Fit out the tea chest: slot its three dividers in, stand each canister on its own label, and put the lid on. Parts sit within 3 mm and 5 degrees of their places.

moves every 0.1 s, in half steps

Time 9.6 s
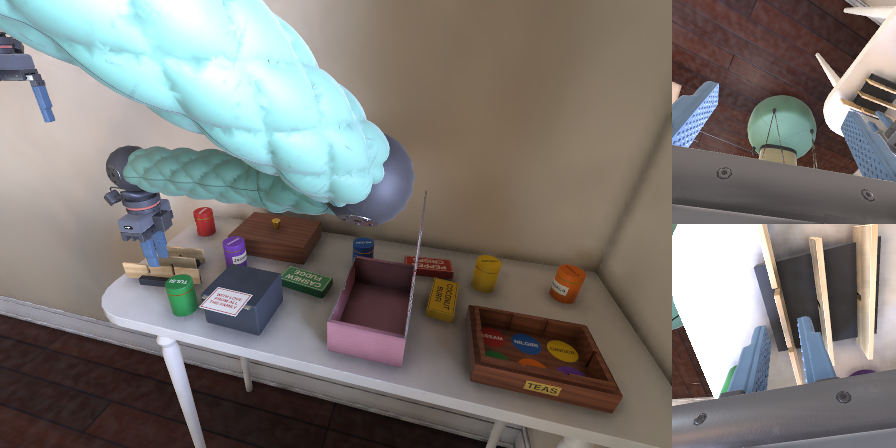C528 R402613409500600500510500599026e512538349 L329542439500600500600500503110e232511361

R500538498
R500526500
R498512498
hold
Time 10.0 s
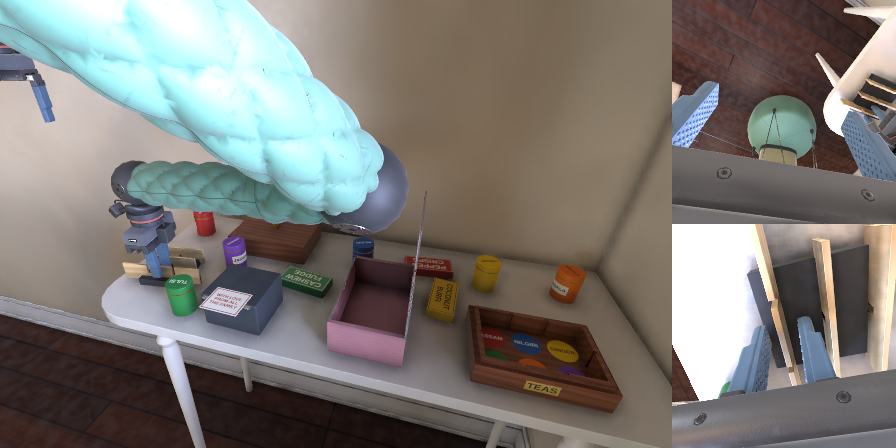C528 R402620409500600501510500599026e510540348 L329542439500600500600500503110e232511361

hold
hold
R500498498500500500474
hold
hold
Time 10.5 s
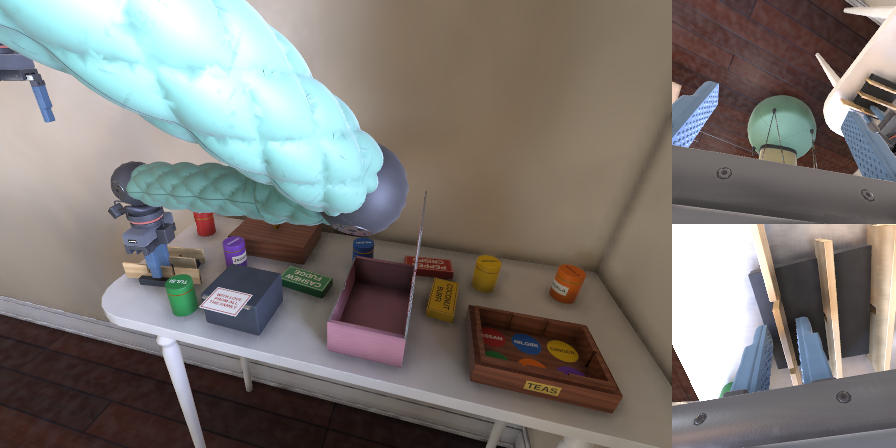C528 R402620409500600500510500599012e510540348 L329542439500600500600500503110e232511361

hold
hold
hold
R500494498e494494511
R500474498
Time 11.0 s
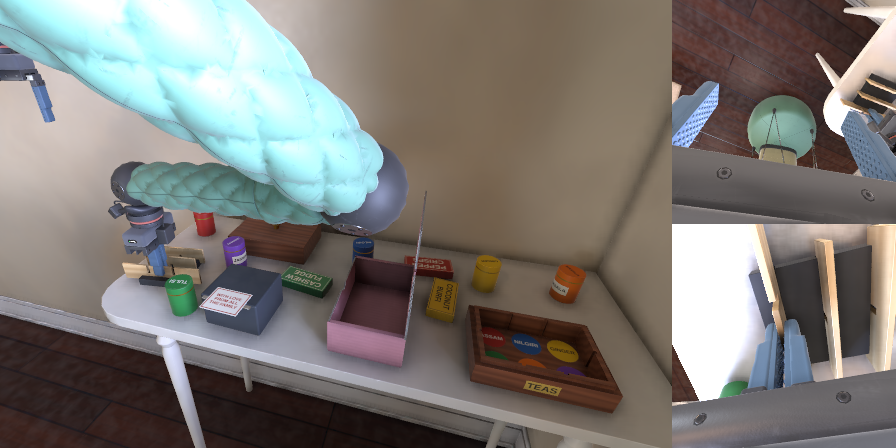C528 R402620409500600500510500599004e511540348 L329542439500600500600500503110e232511361

R502450498
R509420498
R517398496
R533388489
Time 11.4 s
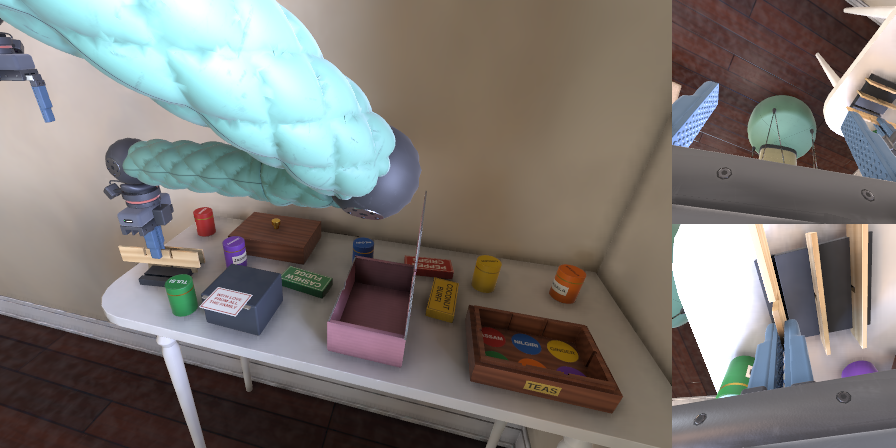C528 R403608409500600501510499599004e515534349 L329542439500600500600500503110e232511361

R547390484500502500500
R566402480
R579412476498502500500
R591424475498502500500
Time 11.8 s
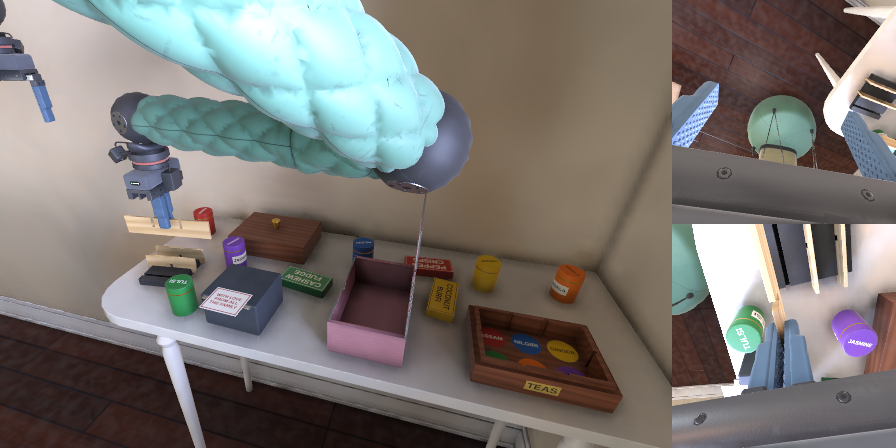C528 R414587406500600501511499599004e528523345 L329542439500600500600500503110e232511361

R600432473
R603444469500502500500
R607450470
R609454469500502498500e569426435
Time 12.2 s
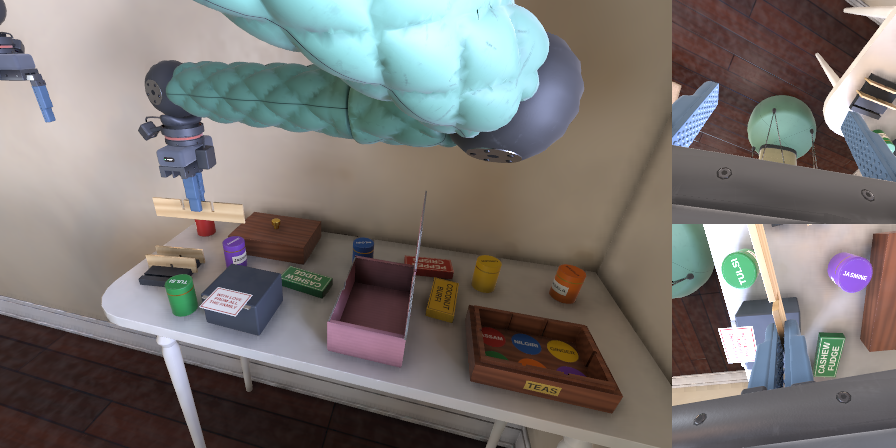C528 R438573400500600501513499599004e545509332 L329542439500600500600500503110e232511361

R609454469e566422433
R605454470498504500500e558422433
R607452470
R605454470500502500500
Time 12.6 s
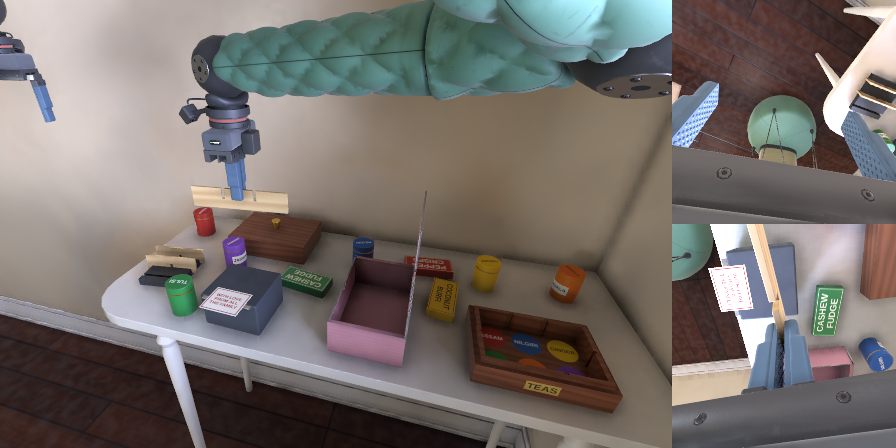C528 R457565394500600500514500599004e558491316 L329542439500600500600500504110e232511361

R609452469
R605454468500502500500
R605454468
R607454470500502500500
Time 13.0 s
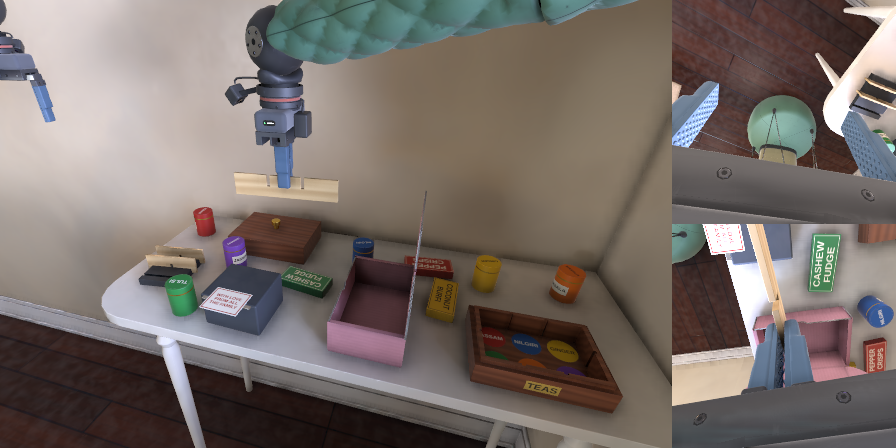C528 R483555388500600501516499599004e567471297 L329542439500600500600500504110e232511361

R607454470500502498500
R607454470498504498500
R607452468
R605454468500502500500
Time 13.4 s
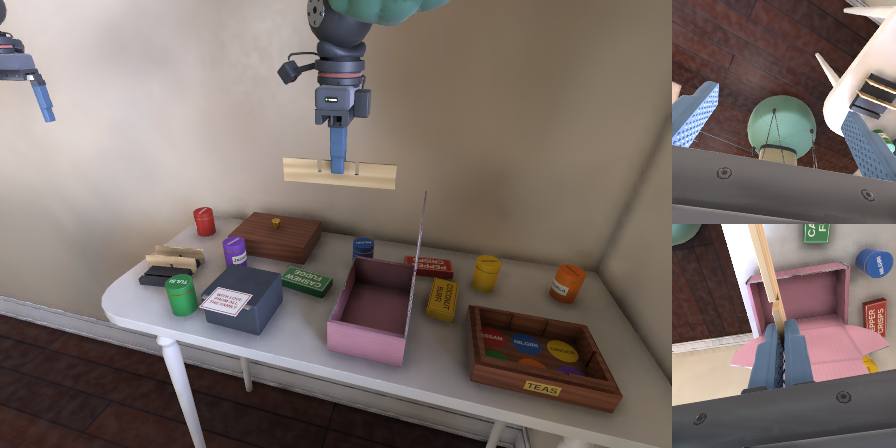C528 R506546382500600500518500598004e570452279 L329542439500600500600500504110e232511361

R609454469
R611454469500502500500e493442439
R607458468e492452443
R609466469500502498500e490456451
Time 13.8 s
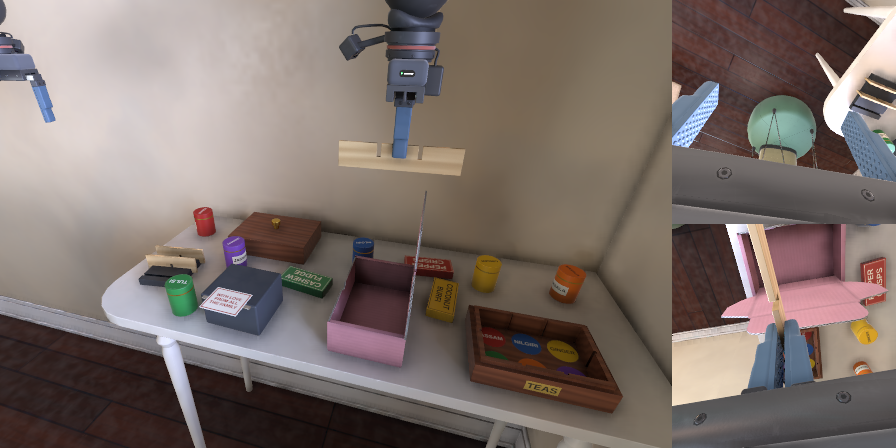C528 R529537376500600500519500598004e568437264 L329542438500600500600500504110e232511361

R612476467500502498500e491462459
R608500466500502500500
R607520468500502500500
R601544471
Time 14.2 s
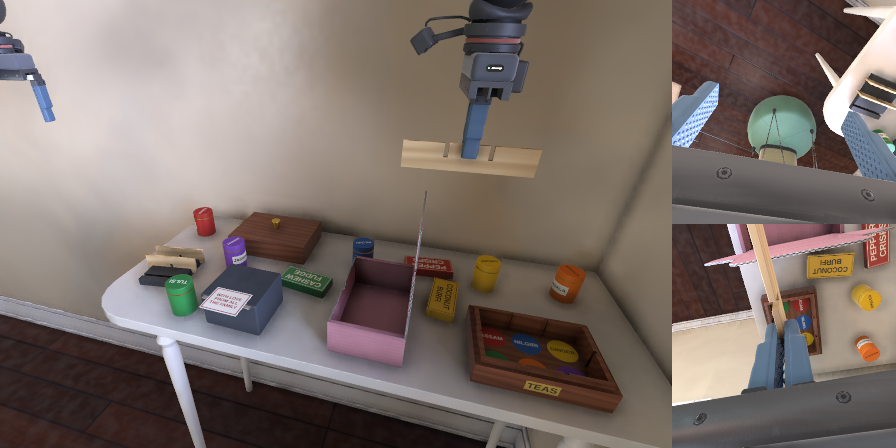C528 R549536370500600500520500598004e566428255 L329542439500600500600500504110e232511361

R591562475500502498500
R579580476500504498500
R570590478
R564594479
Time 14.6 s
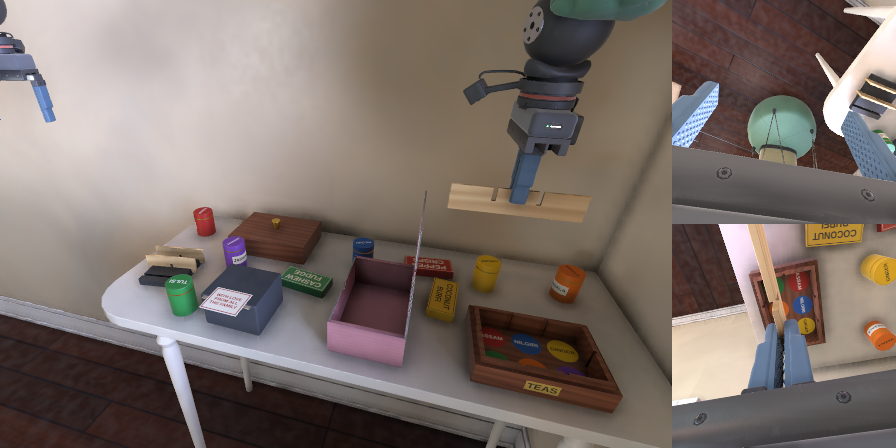C528 R568551366500600500522500598004e567430257 L329542439500600500600500504110e232511361

R560596480500502498500
R557600482
R553600483500502500500
R550604484500502500500
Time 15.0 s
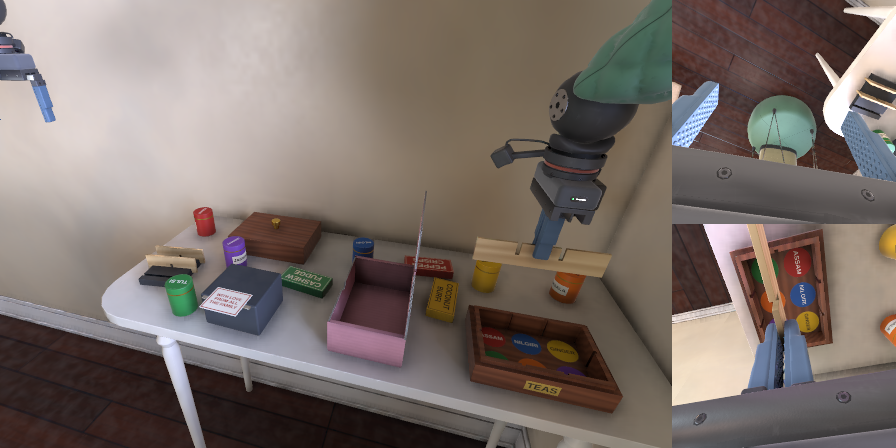C528 R582575362500600500523500597004e569438265 L329542439500600500600500503110e232511361

R544606485
R536608487500502498500
R524598491
R514580493
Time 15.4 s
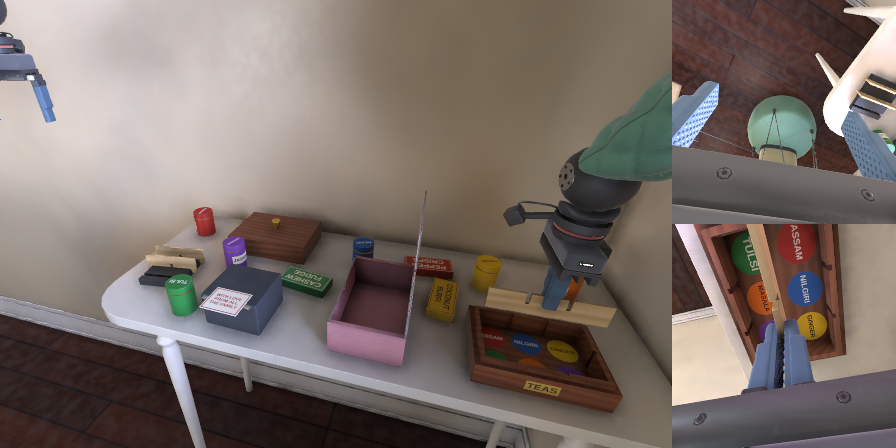C528 R590594360500600500524500597004e570450274 L329542439500600500600500503110e232511361

R505554497
R501522496
R497504497
hold
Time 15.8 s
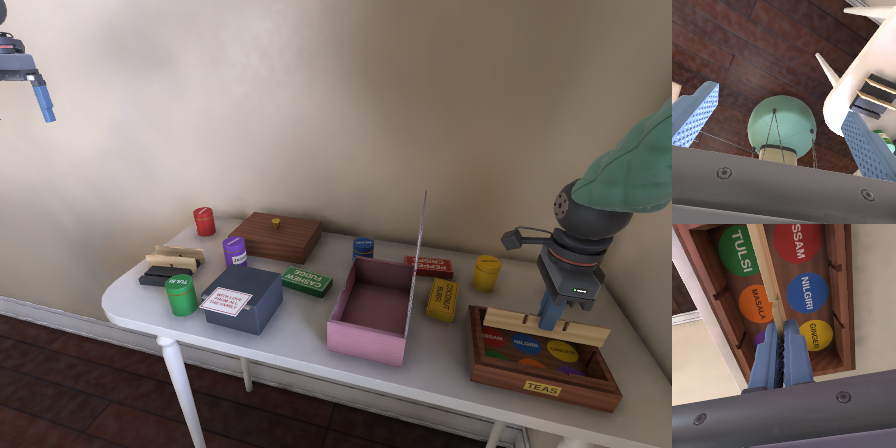C528 R591605359500600500524500597004e570455277 L329542439500600500600500503110e231511361

hold
hold
hold
R498496500
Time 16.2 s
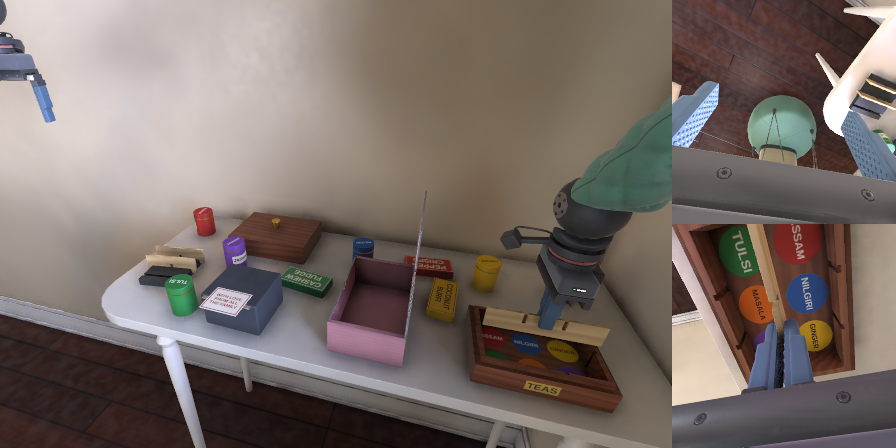C528 R591605360500600500524500597004e570455277 L329542439500600500600500503110e232511361

hold
R496494499
hold
hold
hold
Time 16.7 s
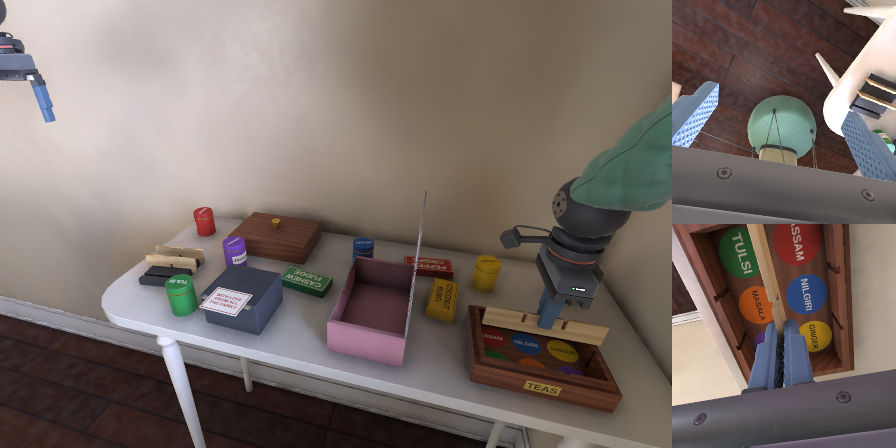C528 R591605360500600500524500597004e570455277 L329542439500600500600500504110e232511361

R499506496
R499514496502500500500
R497516495
R498510498
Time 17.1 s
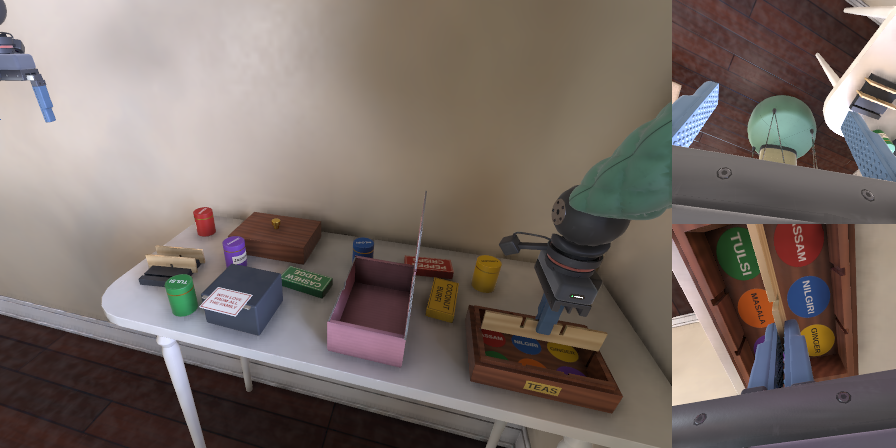C528 R591608359500600501524499597004e570456278 L329542439500600500600500504110e232511361

R498510498
R498512498
L497498497
R498504498
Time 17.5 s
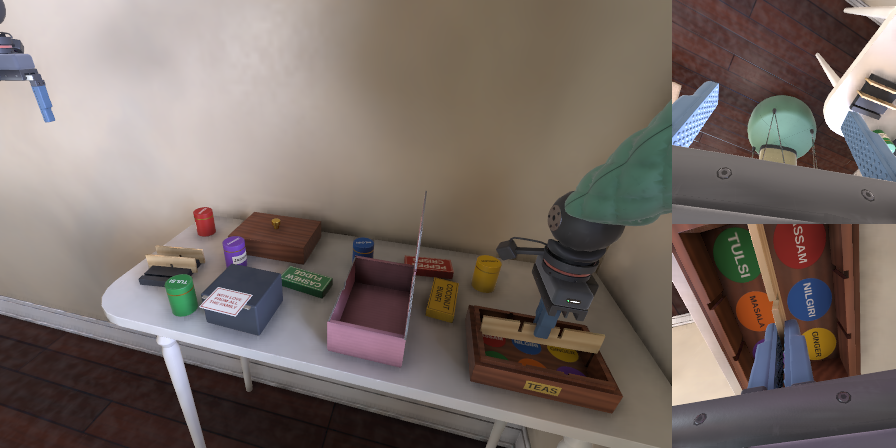C528 R591610359501600501524499597004e570458279 L329542439500600500600500504110e231511361

hold
hold
R498502498
R497508495
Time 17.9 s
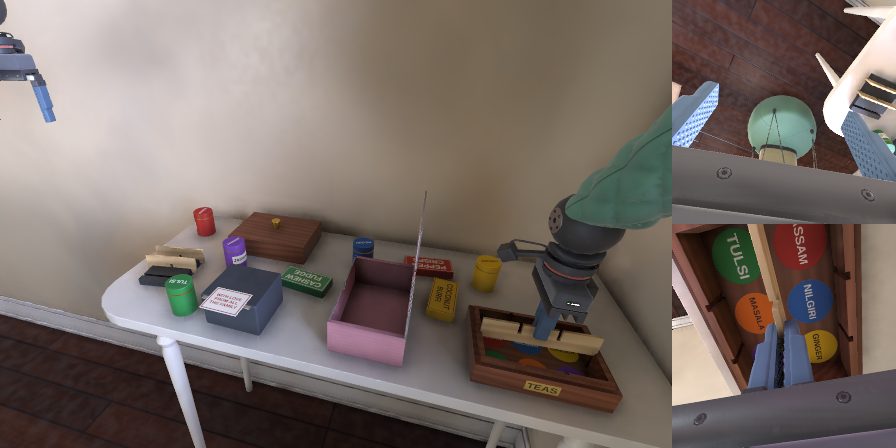C528 R591611359500600501524499597004e570458279 L329542439500600500600500504110e232511361

R497516495
R497520497
R498524500
R498524498
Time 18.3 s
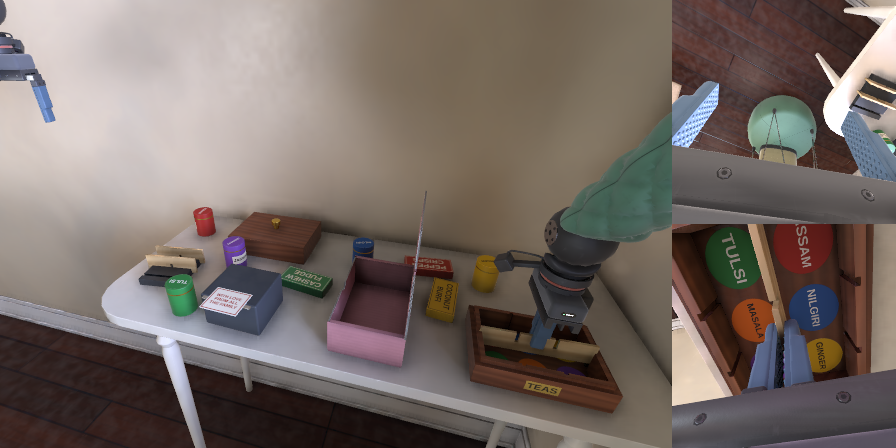C528 R591616359500600501524499597004e570462281 L329542439500600500600500504110e231511361

R498518498
R498508498
hold
hold
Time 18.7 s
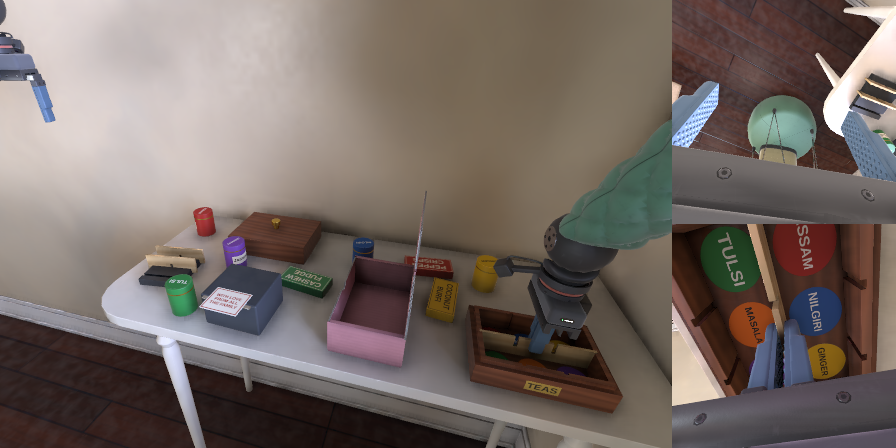C528 R591618359499600501524499597004e570463282 L329542439500600500600500503110e231511361

hold
R496500499498500498522
hold
hold
hold
